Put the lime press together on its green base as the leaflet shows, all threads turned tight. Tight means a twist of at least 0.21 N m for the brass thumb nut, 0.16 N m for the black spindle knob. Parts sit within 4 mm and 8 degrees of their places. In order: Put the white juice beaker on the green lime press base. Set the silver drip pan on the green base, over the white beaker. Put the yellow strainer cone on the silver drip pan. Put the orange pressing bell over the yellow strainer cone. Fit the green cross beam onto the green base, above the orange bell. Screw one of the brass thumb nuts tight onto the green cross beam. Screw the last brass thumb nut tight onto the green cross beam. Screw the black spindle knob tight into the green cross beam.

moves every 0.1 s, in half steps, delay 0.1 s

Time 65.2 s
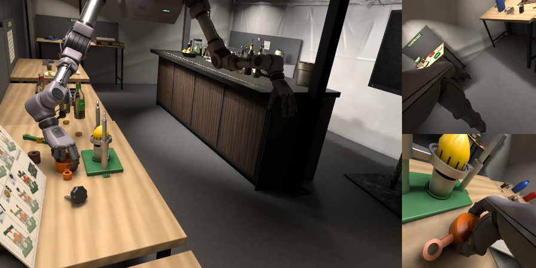C521 R394635491499600500587500451065t515507625i524587626m505586625r489540564l473538558e378539565 L599584563500600500456500590096t515512623i526395624m505394625r484394622l460398603e536542646

Ri499482498r500500497l500500498
Rl500500498
Rr500500497l500500498
R499494498
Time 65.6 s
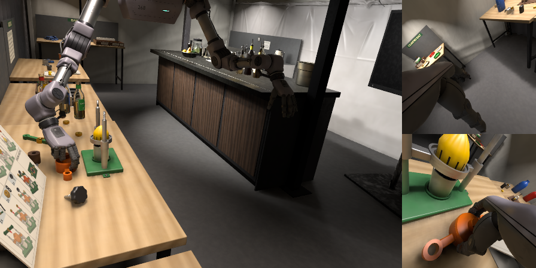C521 R394635490499600500587500451064t514507625i524586626m505586625r489540560l473537555e378539565 L599584563500600500456500590096t515512623i526395624m505394625r484394622l460398603e536542646

R499484498t503536493r500501497l500501498
R502464499
R503438498
R507414500r500501499l500501499
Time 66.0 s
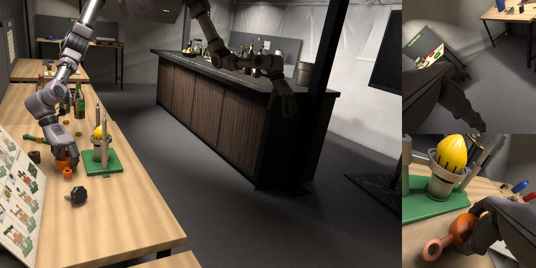C521 R394631490499600500587501451064t514507625i524586625m505586625r488541557l473538553e375541569 L599584563500600500456500590096t515512623i526395624m505394625r484394622l460398603e536542646

R509400499
R512398500
R514396501499498498500r500501499l500501499
R517398506
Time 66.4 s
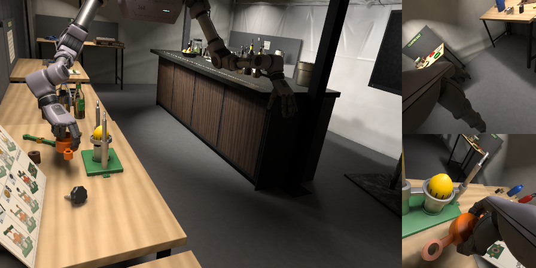C521 R395614491499600500587501451064t514507625i524587625m505586625r488542556l472539552e364543578 L599584563500600500456500590096t515512623i526395624m505394625r484394622l460398603e536542646

R522398510
R528404516
R537408522
R546416533
